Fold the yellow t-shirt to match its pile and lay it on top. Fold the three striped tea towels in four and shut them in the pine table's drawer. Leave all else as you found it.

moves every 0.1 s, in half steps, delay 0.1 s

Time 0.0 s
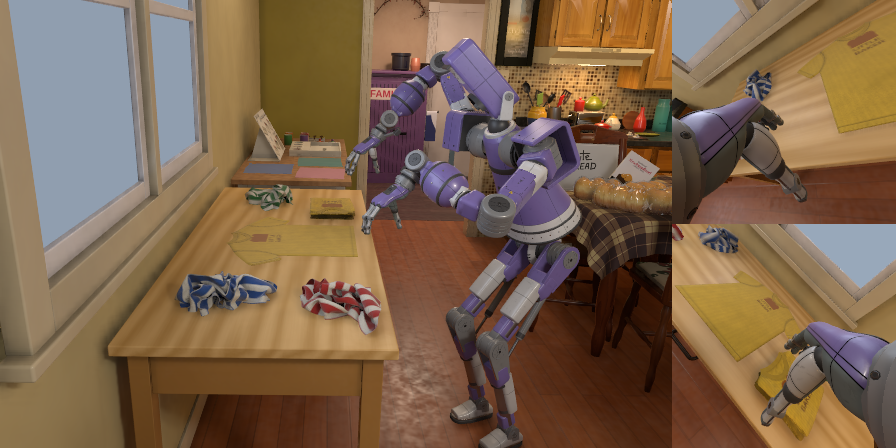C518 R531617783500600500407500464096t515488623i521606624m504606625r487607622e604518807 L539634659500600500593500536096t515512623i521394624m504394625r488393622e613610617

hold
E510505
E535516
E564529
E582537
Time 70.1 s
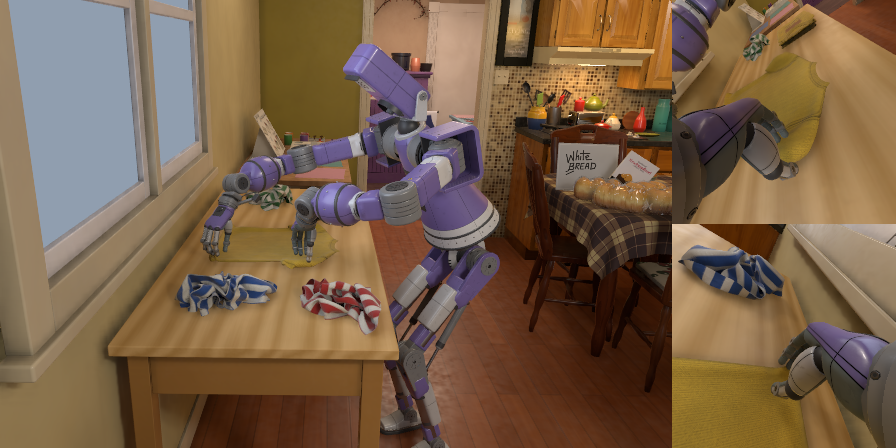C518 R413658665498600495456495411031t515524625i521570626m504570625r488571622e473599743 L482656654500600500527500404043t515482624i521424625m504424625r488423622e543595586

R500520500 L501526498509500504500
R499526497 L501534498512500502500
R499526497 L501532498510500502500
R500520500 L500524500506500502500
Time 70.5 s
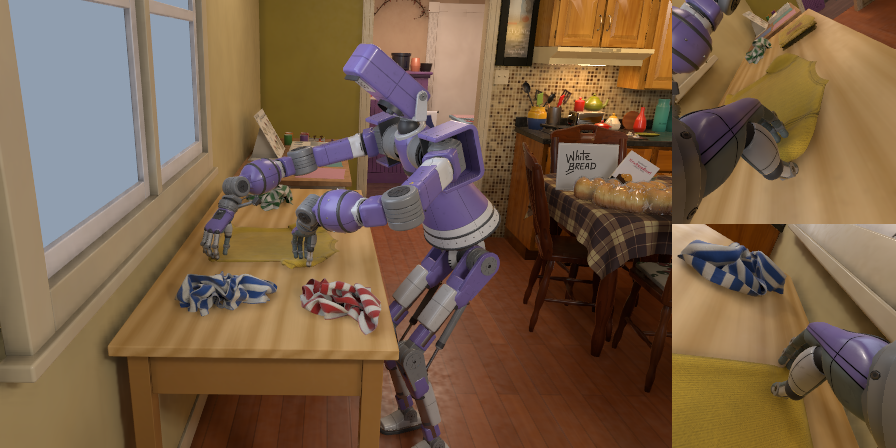C518 R413662665498600495456495411031t515524625i521570626m504570625r488571622e473601741 L482661654498600506527507404043t515482624i521424625m504424625r488423622e545600586

R501516503502498501500 L500514500
R500514500
R500510500t500501500i500498500r500497500 Lt500497500i500502500m500503500r500503500
R499510502t501506499i500496499m500498500r500493500 L499508502i500501500m500501500r500506500
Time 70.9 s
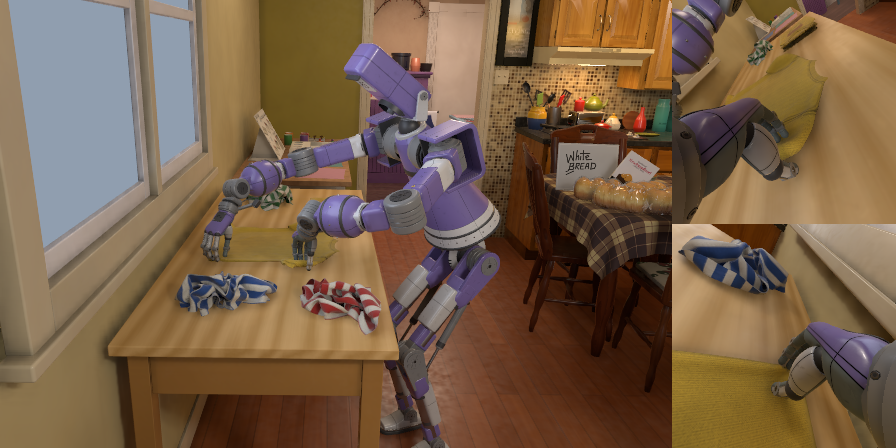C518 R413662665498600496456495410031t515524625i521570626m504570625r488571622e473601740 L482662654497600508527508404044t515483624i521424625m504424625r488423622e546600586

R500508504t501512497i500493498m500497499 L499508504503500499500t500492500i500504500m500502500
Rt502517496i500491498m500495499 L498506506t500486498i500507499m500503499r500504500
R501506503t501515496i500492498r500498500
R501506503t501510497m500496499r500498500 L500504506t501485497i500507499m500505499r500503500
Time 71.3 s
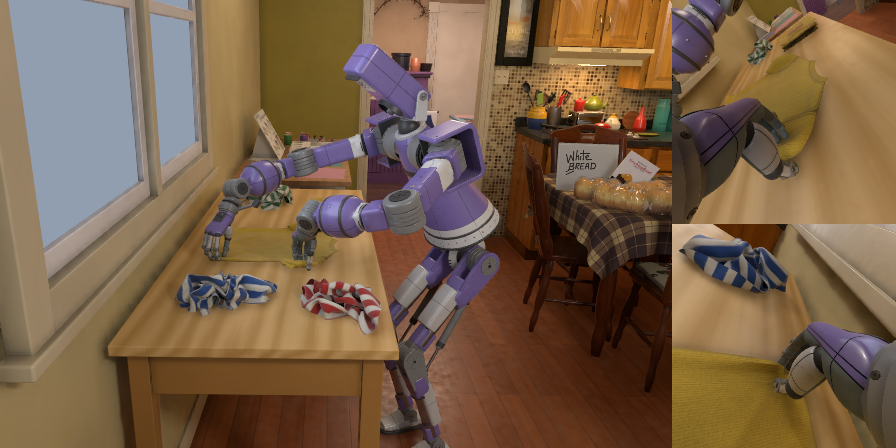C518 R413663665498600496456495410013t516536622i521562624m504566624r488564622e473601741 L481662654498600508527508404032t515475624i521430625m504427625r488429622e545600586

Rt500506498i500496499m500496499r500497500 L500502506t501488497i499507499m500505499r500504500
R502506505 L498502506t501491498m500505499r500504500
Rt500503500i500497500r500498500 L499502504t500494499i500505499m501505500r500504500
R502506505m500498501r500498500 L498504506t500496499i500504499r500504500
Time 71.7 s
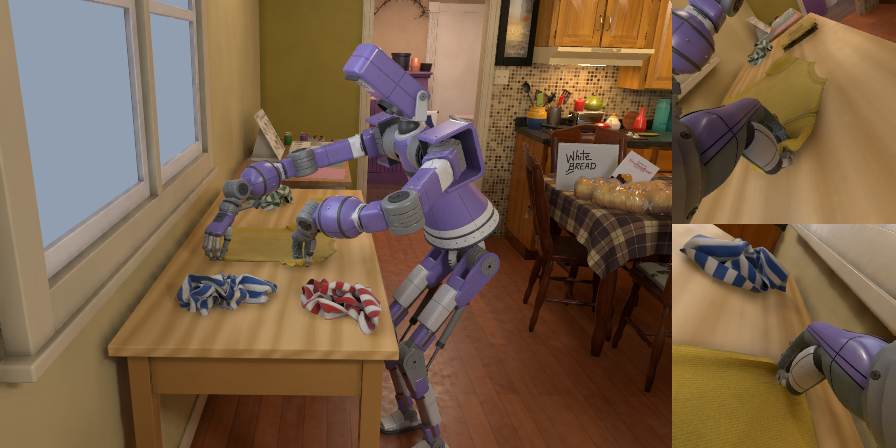C518 R413663665497600495456495410002t516543620i521558623m504562623r488561622e473601742 L481663655498600509527509404012t516462621i520437624m504433624r488434622e545601587

R502506505t500503499i499497499m500498500r500498500 L498506506t500496499i500504499m500504500r500504500
R502508507t500504499i499496499m500497500r500497500 L498508506i500504500m500503500r500503500
Rt500505499i500495499 L500506504t500497500m500503500r500502500
R500508504 L500506504t500497500i500503500r500502500
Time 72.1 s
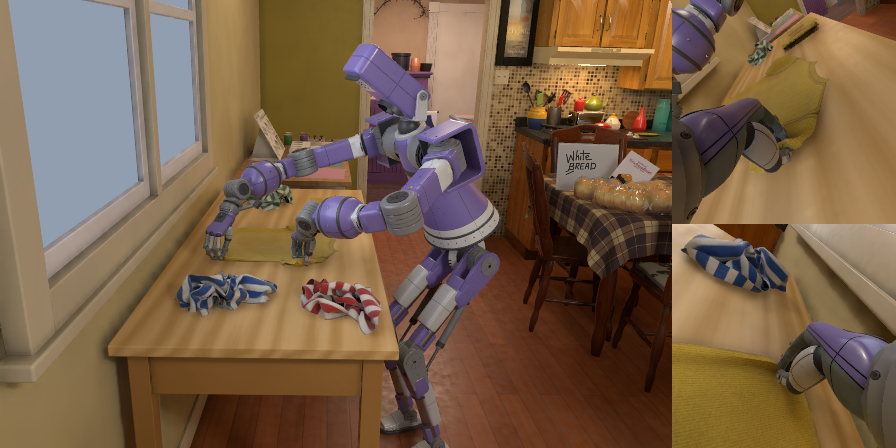C518 R413663666497600495456495410001t516543620i520558623m504561623r488559622e473601743 L481663656497600509527509404005t516459620i521441623m504437623r488438622e544601587

R502510505t500505498m500498500r500499500 L499506504t500496499i500503499m500502500r500502500
Rt500506498i499494498r500498500 L499506504t500495498i500504499m500502500r500502500
R502510505m500498501 L499506504m500502500r500502500
Lt500495499
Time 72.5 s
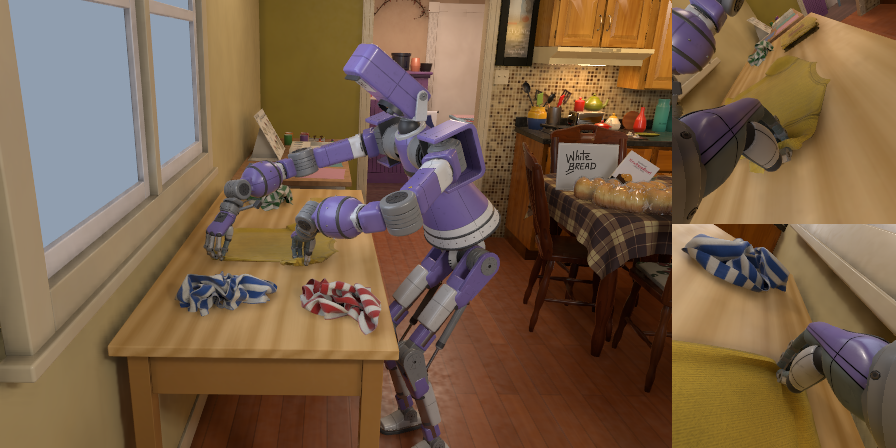C518 R414663666497600495456494410000t516544621i521558624m504559623r488556621e473602743 L481663657497600509527509404002t516458621i521442623m504440623r488441621e544601587

Ri500493498 L499506502m500501501
Rt501506498m500498500 Lt500494498i500504499
Ri500492498r500499500 Lt500493498i500505499m500502501r500501500
hold
Rt500507497
Rm500498500r500499500 Lt500492498i499506499m500502500r500502500
Ri499492497 Li499506498
Li500507498
Lt501491497m500503500r500502500
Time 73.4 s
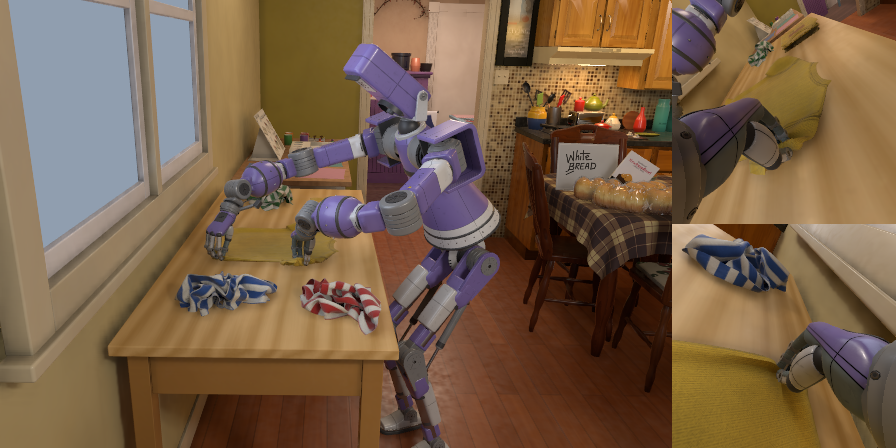C518 R414663666497600495456494410000t516544621i520557625m504556623r488554621e473602743 L480663658497600509527509404001t516458622i521442625m504443624r488445621e544601588

hold
Lm500503499
Lt500490496i499508497
hold
R500510504
R502506507498500499500 L501500503496500499500
R502500507496500500500 L500490504
R500490511493498502500 L499474513494502498500
R499482513492498503500 L499460519493504497500
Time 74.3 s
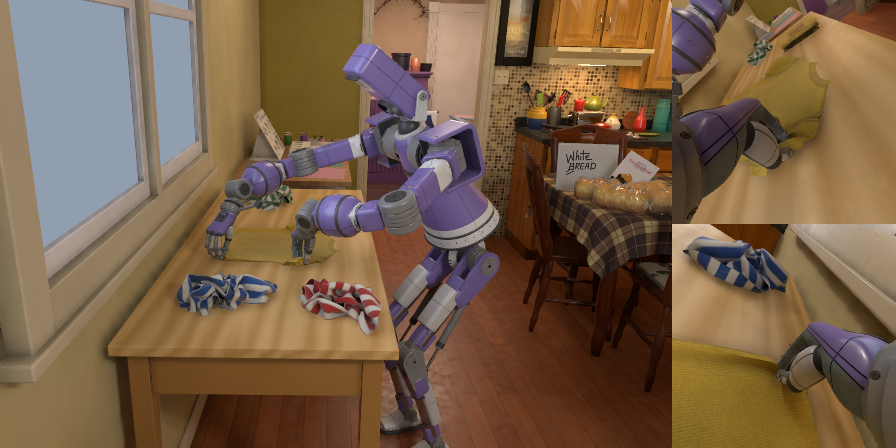C518 R414663667497600493456492410000t516544621i520557625m504556623r488554621e474602746 L481662658498600507527508404000t516458622i521442625m504443624r488446621e542600588

R499478513490496505500t501508497 L499456525490504498500
R499480513488496504500 L500462528490504498500
R498482516485496505500 L498466532489504496500
R499484519484494507500i500491497 L499468536489506496500
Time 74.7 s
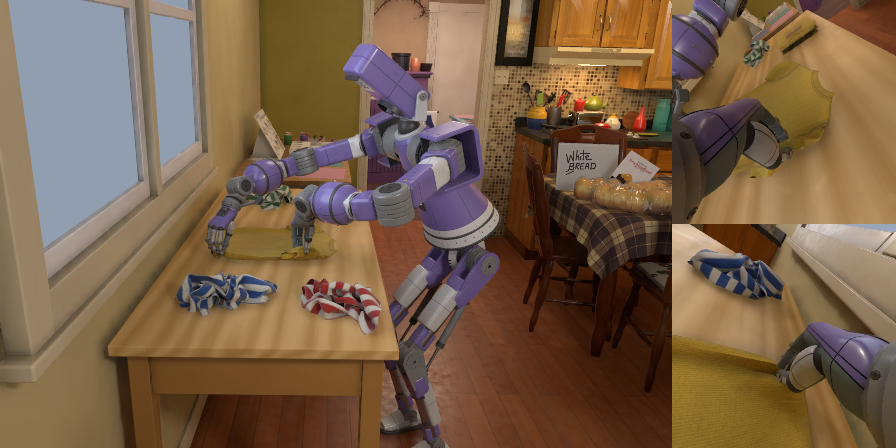C518 R413659669494599487459485410000t516544621i520557625m504556623r488554621e474602751 L481654662499600501525502403001t516458622i521442625m504443624r488446621e538596589

R500486522483492506500 L499472542488504498500e460470525
R500488522483492504500 L499478542488504498500e458472531
R500490522483492506500 L500482545488504498500e459476533
R500492523483494506500 L499486547488506498500e460482536
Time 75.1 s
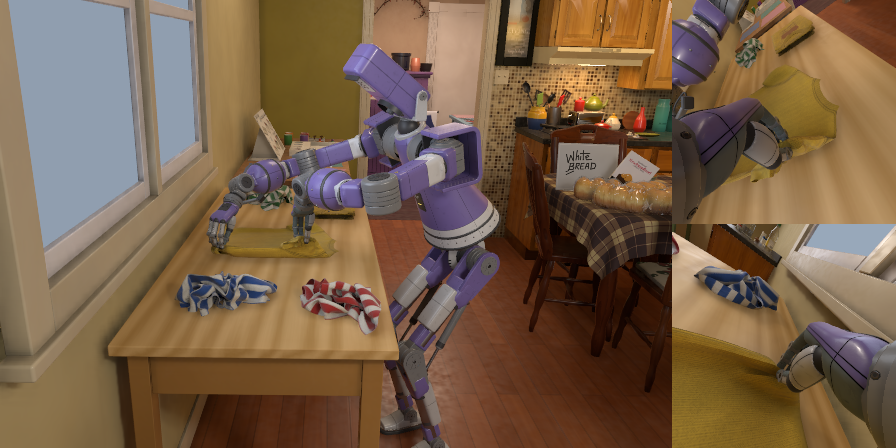C518 R413655673491596474465472411000t516544621i521557625m504555623r488554621e477606759 L480648671502600492521491403000t516458622i521442625m504443624r488446621e528589596

R500498523483492506500 L498492549488506498500e457484544
R500500523483492506500 L498498549486504497500
R500504523480492507500 L498508549484504496500
R500506523481492505500 L499514547484506498500
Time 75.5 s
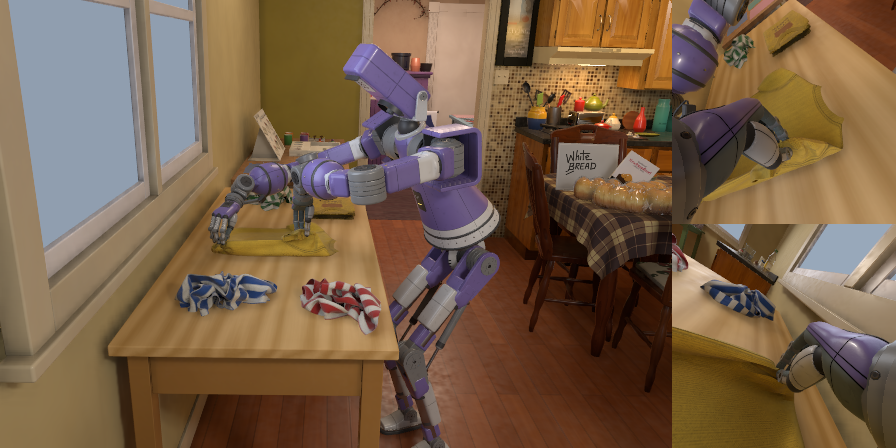C518 R413654677488591461471459413000t516544621i521557625m504555623r488554621e481611763 L480647681504598482518482403000t516458622i521442625m504443624r488446621e520586606

R500510522481492505500 L499518547484506498500
R499510519481492505500 L500522545484506498500
R498514521483492504500 L499526542484504498500
R498514523485492505500 L499528540484504498500
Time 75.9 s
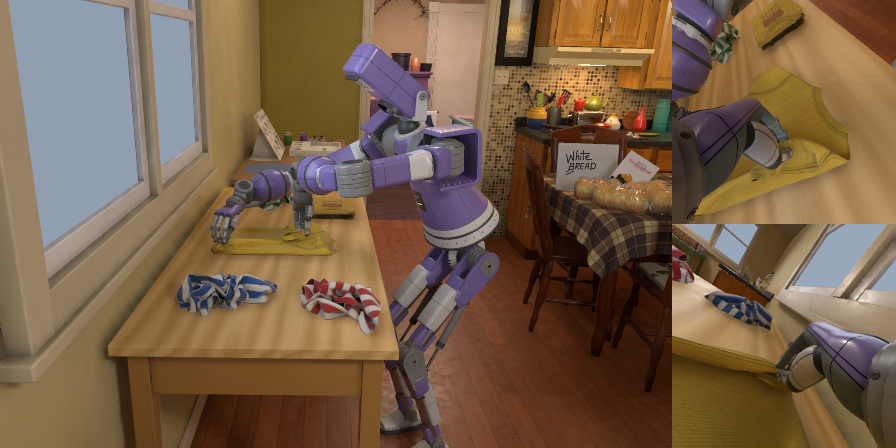C518 R413655681487585450477448418000t516544621i521557625m504555623r488554621e484616763 L480650689504596472514472405000t516458622i521442625m504443624r488446621e514586615

R500514523486492503500 L501532537484504498500
R500514523486494503500 L500534534486504499500
R499514519489496502500 L501532526489504500500e487506544
R500510511493496502500 L500522517494504500500e490500532
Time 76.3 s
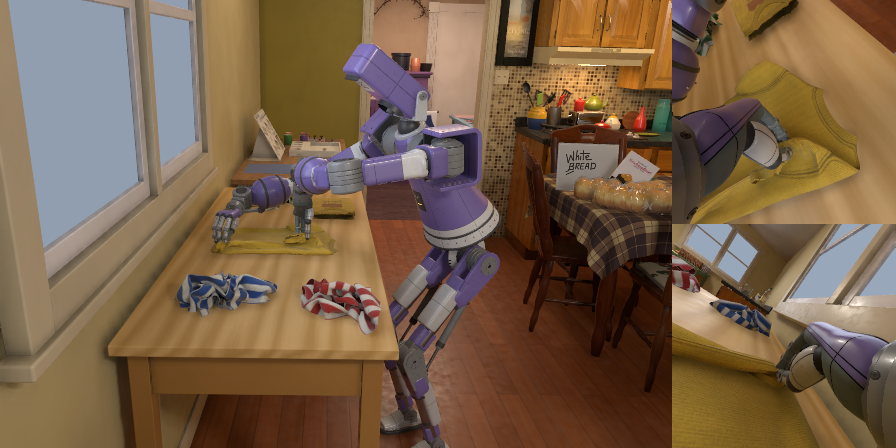C518 R413658686487579439483438423000t516544621i521557625m504555623r488554621e486621760 L480657697505591460510460409000t516458622i521443624m504443624r488446621e508588629

R500506504496498500500 L500512506496502500500e496502516
R499504502 Le498502506
L500500500
hold
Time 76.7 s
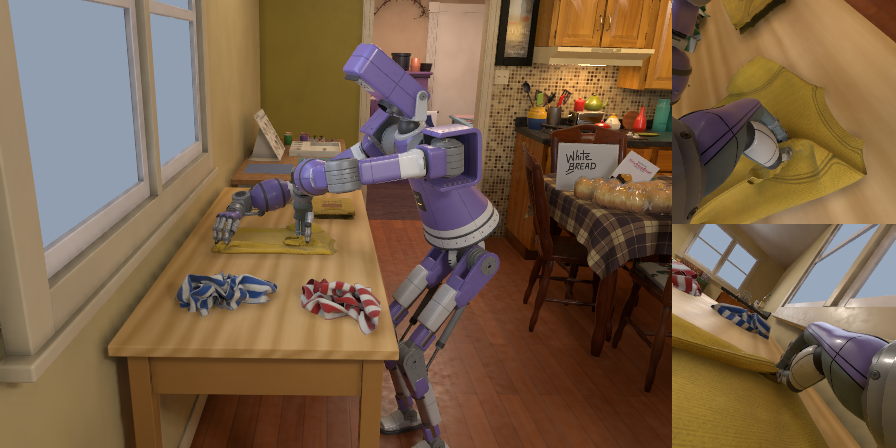C518 R412659687488577437484436425000t516544621i521557625m504555623r488554621e486622759 L480659698504590457509457410000t516458622i521443624m504443624r488446621e508588631

hold
hold
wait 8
R499500508504500501500 L500500511
R497502518508502501500 L500500517e499514513
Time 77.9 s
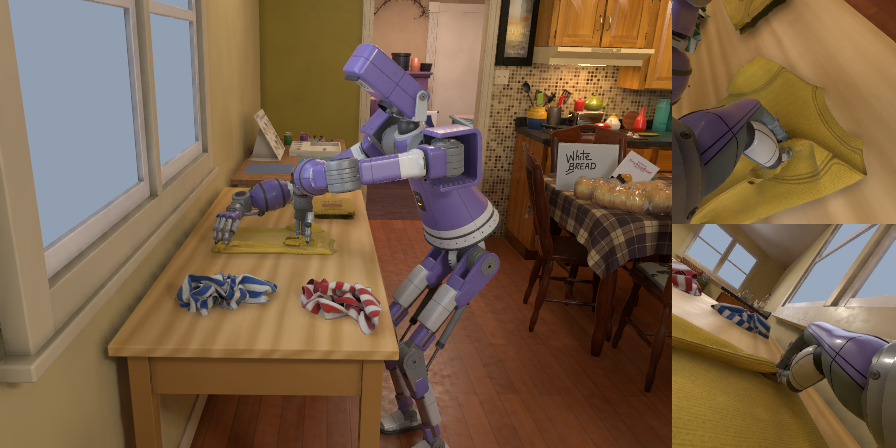C518 R412659687488577437484436425000t516544621i521557625m504555623r488554621e486621759 L480659698504590458509457410000t516458622i521443624m504443624r488446621e508588631

R497502518509502499500 L501498520504500500500e502522507
R499500514510502497500t501508497 L499498513e504520500
R499498508510500497500t500504499i500494498m500500501r500501500 L500500506506500500500t500495498i500505498m500501500r500499500
R500498506509500499500t500495502i500500499m500504502r500505500 L500500506506500500500t500503501i500499500m500497501r500494500
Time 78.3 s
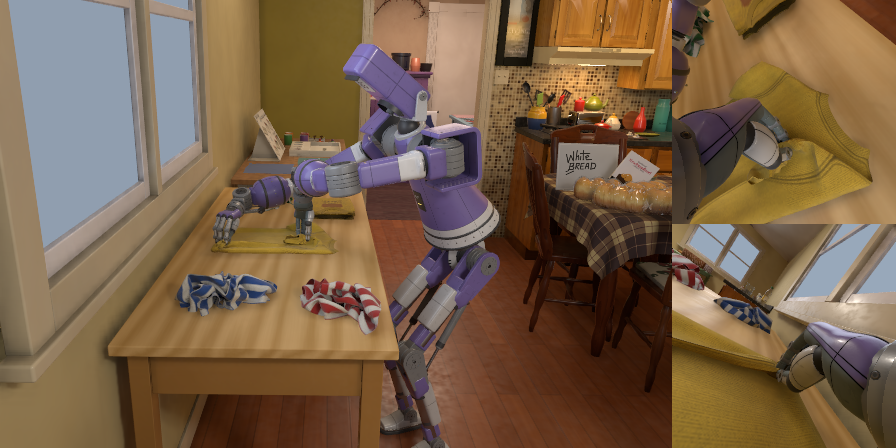C518 R412660691488581443483442420000t516544622i521557625m504556624r488554621e485619763 L480659702504592460509460409000t516458622i521443624m504443624r488446621e508592633

R500500506509500499500t499489503i500504501m500506502r500508500 L500500504506500500500t499511502i500495501m500494501r500491500
R500498506509500499500t499489503m500504501r500506500 L500498506506500500500m500495501
R500498504510500497500t500488501i500507501m500506500r500507500 L500498504506500502500t499513502i500492501m500493501r500492500
R500500506511500498500t500496500i500502500m500501500r500502500 L500500506506500500500t500505501i500497500m500498500r500497500
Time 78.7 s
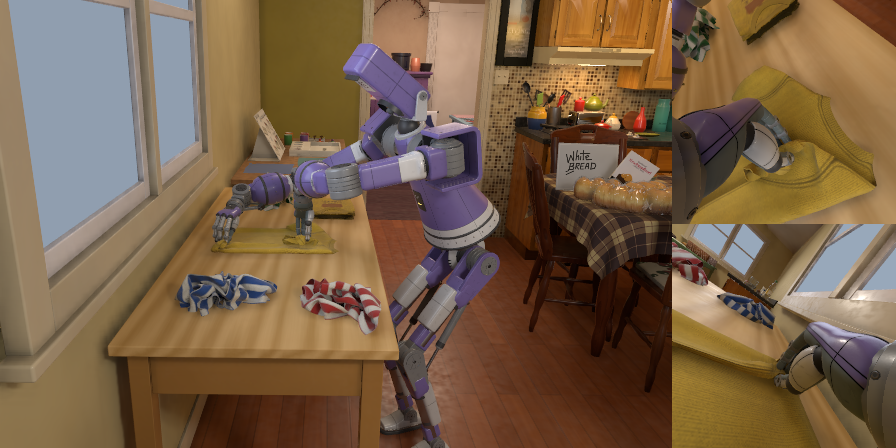C518 R412660692489585448482447417013t515533625i521561626m504561625r488562621e485618764 L480659703504593464509464407017t515469624i521437625m504437625r488437621e508593632

R498498510516502498500t500496500i500504500m500504500r500504500 L500498511508500501500t500505500i500495500m500495500r500495500
R498498516521502495500i500502500m500502500r500502500 L501498515513500501500t500501500i500499500m500498500r500499500
R499498519524502492500t500498500m500503500e487464516 L499498519514500501500t500503500i500496500m500496500r500496500
R498498521526502493500t500498500i500501500r500501500 L498500521516500502500i500498500m500498500r500498500
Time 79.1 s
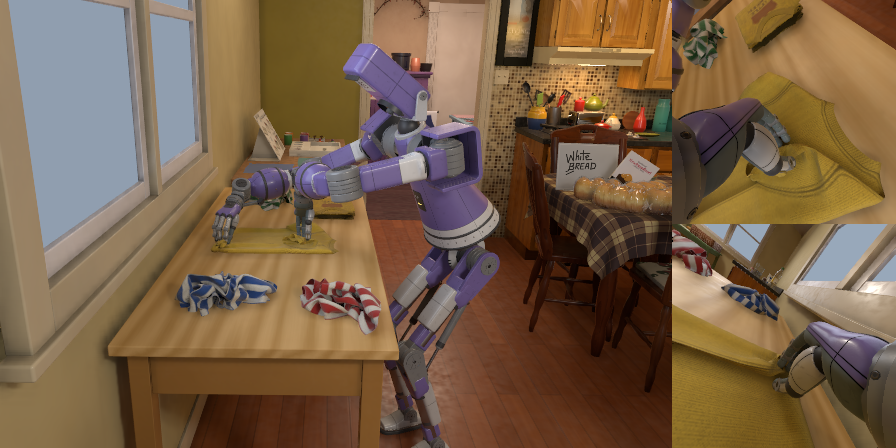C518 R412660695491592461480460411020t515529624i521565626m504565625r488565621e483613767 L480659706503596472510472405025t515473624i521433625m504433625r488433621e509595630

R498496523528504494500i500501500r500501500 L499498525516500502500t500503500i500497500m500497500r500497500
R500496523528504494500t500498500i500502500m500501500r500502500 L501496526516500502500
R499492530526506493500 L500492532516500502500t500503500i500498500m500498500r500498500
R500488534524510494500t500498500i500502500m500502500r500502500 L499488536516500502500i500498500m500498500r500498500
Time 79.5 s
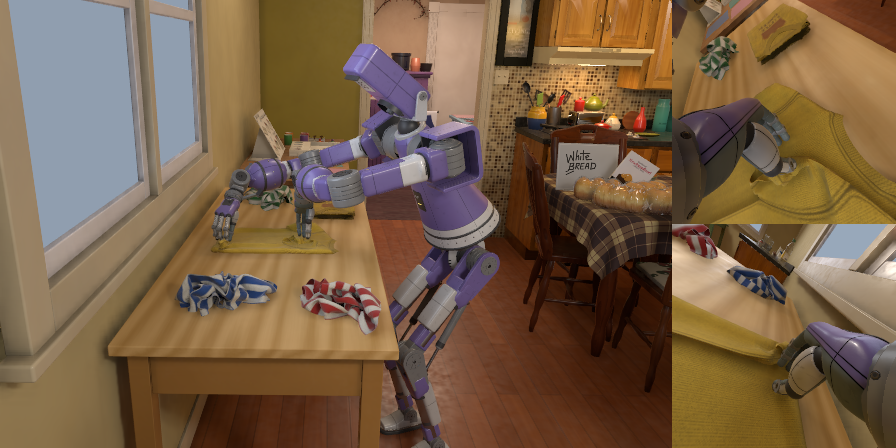C518 R412659701495598480475479405024t515527624i521566626m504566625r488567621e481606770 L480658712502599483510483402031t515476624i521430625m504430625r488430621e510598630

R498480538521514495500 L500480534514498501500t500502500i500498500m500498500r500497500
R499474540517516494500t500498500i500502500m500502500r500502500 L501474526513498501500t501502500i500498500m500498500
R500468539513518494500 L501470513510496502500
R501468537508518497500t500498500i500502500m500502500r500502500 L501468503506494502500t500502500i500499500m500498500r500499500
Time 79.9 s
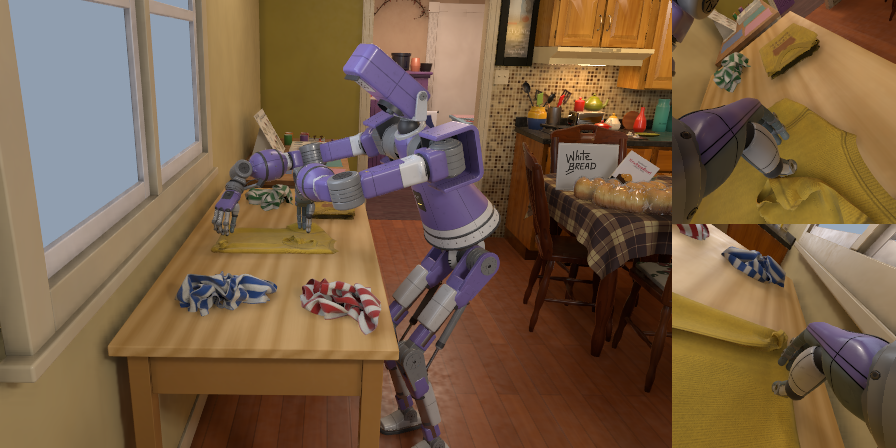C518 R412655709497600492466491406027t515526624i521568626m504568625r488569621e481601774 L480654718501600491511491401035t515478624i521428625m504428625r488427621e510599631

R503466537503520497500 L503466497504492501500t500501500i500499500m500499500e499480485
R503466536503520499500t500498500i500502500m500502500r500502500 L505466493504492500500t500501500i500499500m500499500r500499500e500478483
R504464534503520499500 L506466490504492500500t500501500
R507464533503520497500t500498500i500502500m500502500r500502500 L505464487504492501500i500499500m500499500r500499500
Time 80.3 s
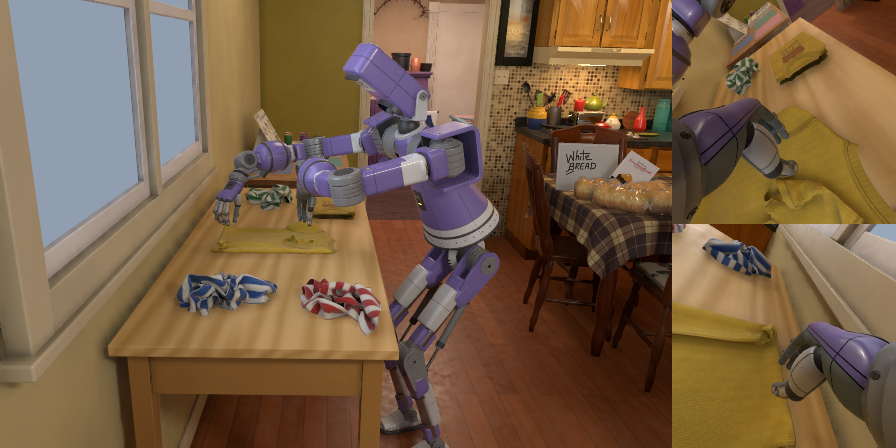C518 R412648717497600495453494412031t515524624i521570626m504570625r488571621e483596781 L480647717501600495517495402037t515479624i521427625m504427625r488426621e510595628

R509462531503518497500i500501500r500501500 L507464483504492501500t500501500
R508460529503518497500t501498500i500501500r500501500 L509464478504492500500t500501500i500499500m500499500r500499500
R509460527503518499500 L509464471503492499500
R508460524503518499500i500501500m500501500r500501500 L509462467503494499500t500501500i500499500m500499500r500499500
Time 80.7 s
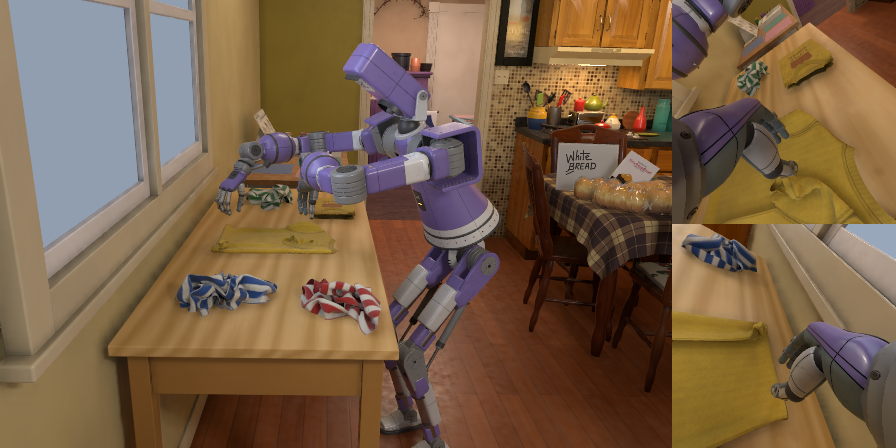C518 R414639724499600498440497420035t515522624i521572626m504572625r487572621e487591789 L482638712501600498523498403040t515480624i521426626m504426625r488425621e512591620

R509462521503516497500t500499500i500501500r500501500 L509464467502494501500
R508464518503514497500i500501500r500501500 L509468465504494501500
R508470512503512499500 L508476469502496501500
R505480508 L505482476
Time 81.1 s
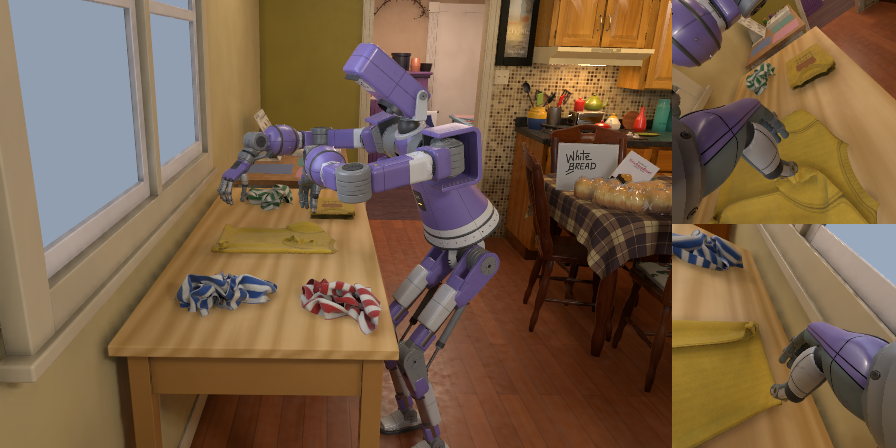C518 R416632727500600500432500427036t515521624i521573626m504572625r487573621e489587792 L484632706500600500527500404041t515481624i521425626m504425626r488425621e515589613

R502490505500504500500 L502490488500498500500
hold
hold
hold
R509498499501496498500 L496498481501496498500
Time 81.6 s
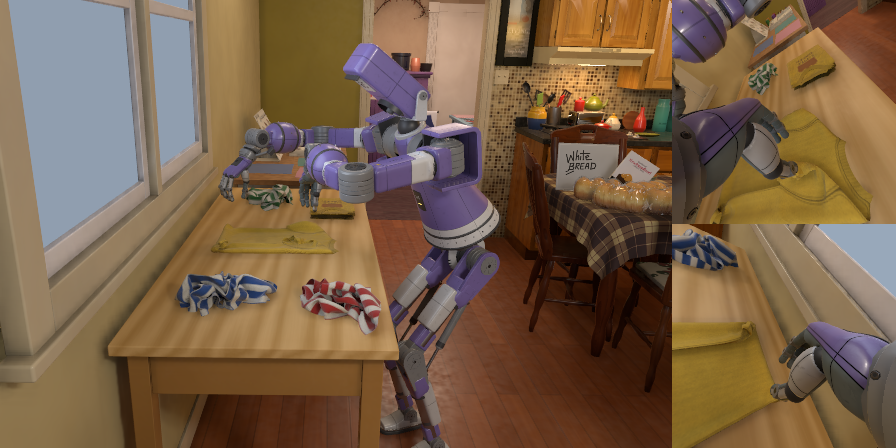C518 R416630728499600500430500428037t515521624i521573626m504572625r487573621e490587793 L484630704500600500528500404041t515481624i521425626m504425626r488425621e516588612

R518494498501492498500t500499500i500501500m500501500r500501500 L495496457501488498500
R529490496500488500500 L491492430500480500500e534486447
R538488496500486500500e516488519 L487490411500476500500i500501500m500501500r500501500
R545490494500484500500t500499500e516486519 L482488403500474500500
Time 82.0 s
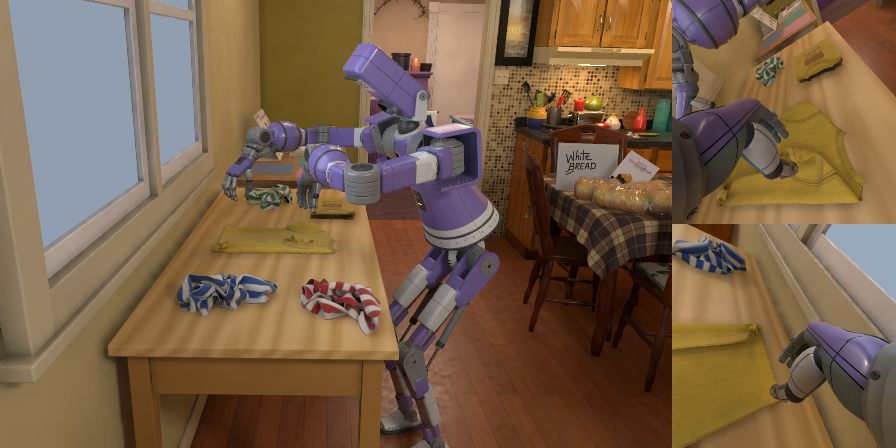C518 R422629727500600500436500423038t515520624i521574626m504573625r487574621e492586795 L482629692500600500539500408041t515481624i521425626m504425626r488425621e522586602

R545488490500484500500m500501500 L482490403500472500500t500499500
R546492486501484498500 L479490404498470499500
R548490482501484498500t500499500i500501500r500501500 L476490403498470499500i500501500m500501500
R548492480500482500500 L472492406500470500500
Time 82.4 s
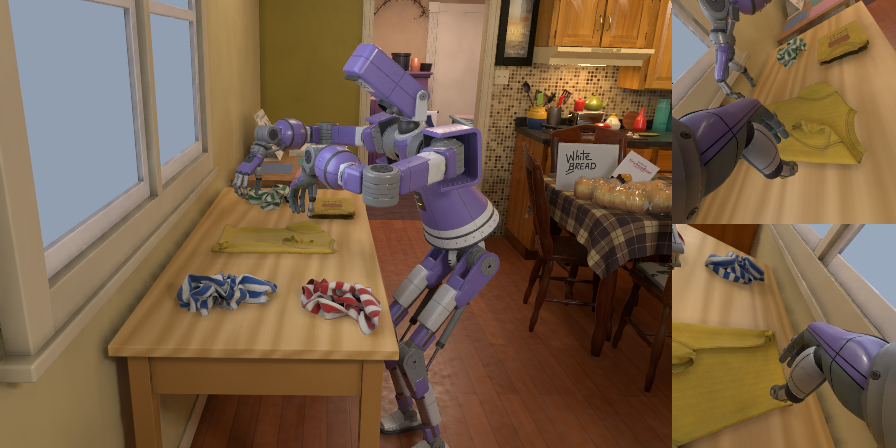C518 R431627725500600501445501416039t515520624i521574626m504574625r487574621e495584798 L478627672500600500557500418039t515480624i521426626m504426625r488426621e534585591

R549494478500482500500t500499500m500501500r500501500 L470494407500468500500t500499500r500501500
R553496473501480498500 L465496407498466499500
R555498470499480497500t500499500i500501500r500501500 L465498409498466499500i500501500
R552498466498474499500 L462498415500468500500e529490481
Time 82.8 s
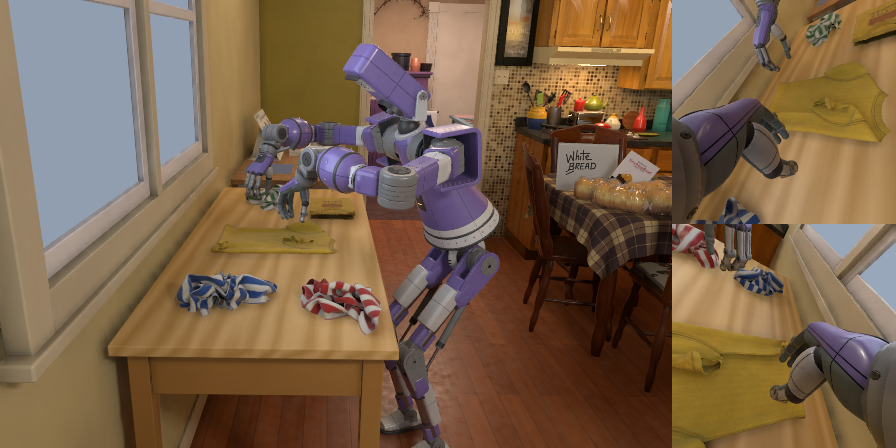C518 R442626720500600501457501410041t515519624i521575626m503575626r487575621e496584799 L471626653501600500575500433038t515479624i521427625m504427625r488426621e542584585

R553500458500468500500t500499500m501501500r500501500 L461498418501468503500r500501500
R551502447501466498500t500499500 L460500427500470504500t500499500m500501500
R553504435501464498500t500499500i500501500r500501500 L457500428500470504500
R550504425500466500500e465508463 L453500433501470503500m500501500
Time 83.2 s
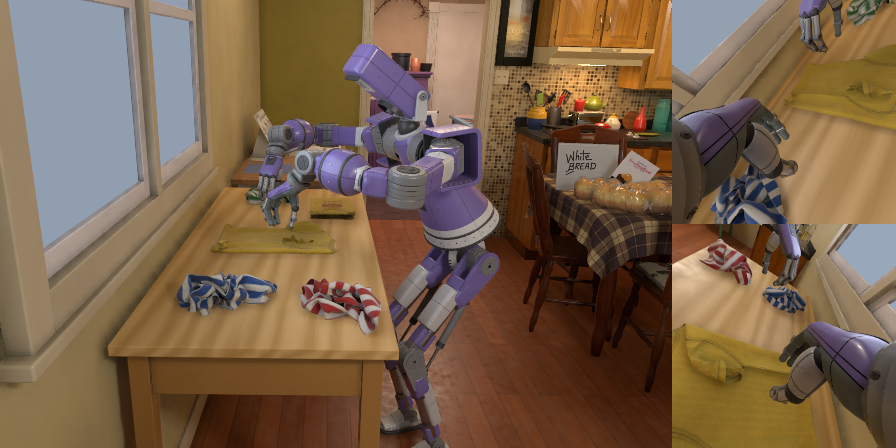C518 R453626709500600501479501402043t515518624i521576626m504576626r487576621e493586796 L463626637499600501587502451036t515479624i521428625m504427625r488427621e546584582

R549504418500466500500t500499500m500501500r500501500e459510452 L453500439499470502500i500501500r500501500
R547504413498468499500e454512441 L451500443499472502500t500499500m500501500
R545506410499470497500t500499500i500501500r500501500 L451502449501474503500
R543506412500472500500 L452500453500476504500
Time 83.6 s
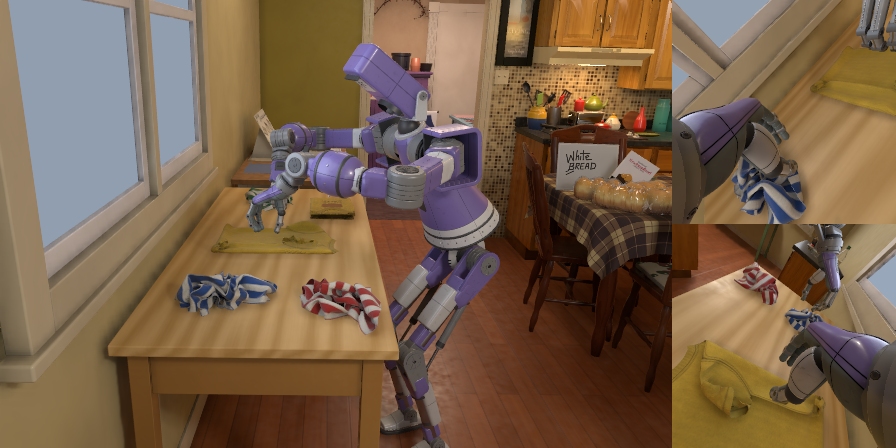C518 R462627694500600501500501400044t515517624i521576626m504577626r487577621e486587788 L454626626498600501595502468035t515478624i521429625m504428625r488428621e545583583

R540506413500472500500 L455500457500476504500
R534506429500478500500 L464500467499480502500
R524504449498484499500 L475500477499486502500
R513502473 L485498490
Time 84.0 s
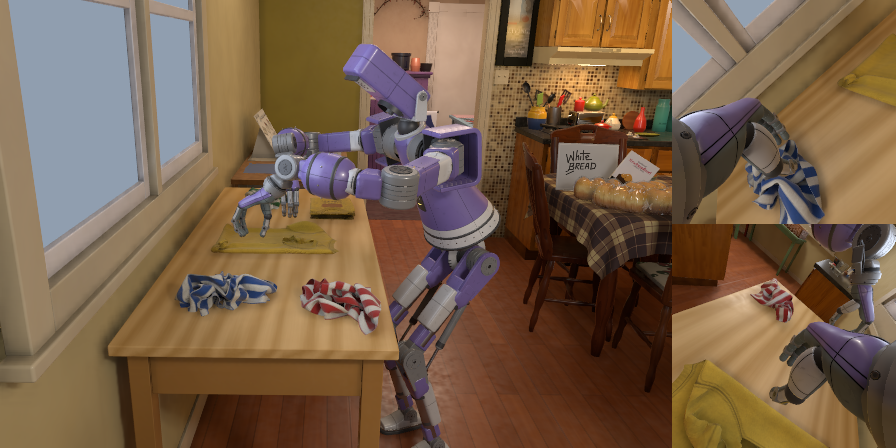C518 R470628677500600501519501402045t515517624i521577626m504577626r487578621e477591771 L445626617496600501599504484034t515478624i521429625m504429625r488428621e541584585

hold
R500500500500500500500
hold
R500500500 B500500499
B500500494
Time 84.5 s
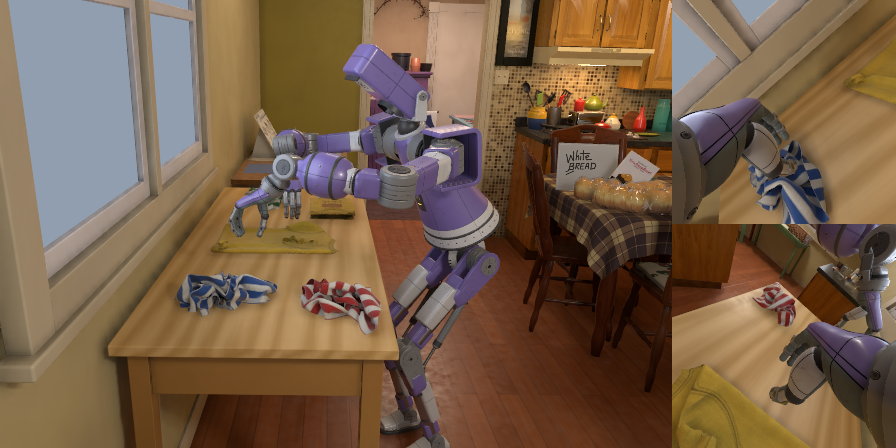C518 R470628676500600501520501402045t515517624i521577626m504577626r487578621e476591770 L444626617495600501599505484034t515478624i521429625m504429625r488428621e540584586

B500500483
B500500470
B500500458
B500500447
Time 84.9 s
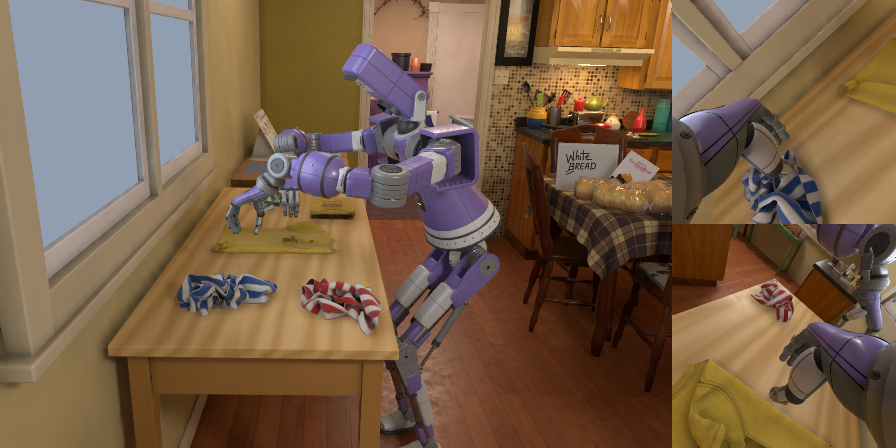C518 R469628682500600501514501401045t515517624i521577626m504577626r487578621e479591774 L440626625495600501598505478034t515478624i521429625m504429625r488428621e535584587

B500501437
B500501429
B500501424
B500500419
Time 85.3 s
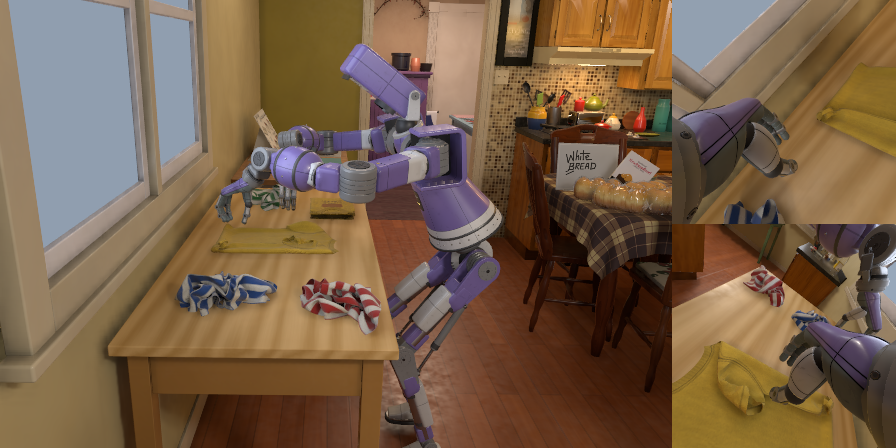C518 R467628706500600500493500400045t515517624i521577626m504577626r487578621e499591796 L427626657496600502591505458034t515478624i521429625m504429625r488428621e510584601

B501500419
B501500419
B500501420
B500501425
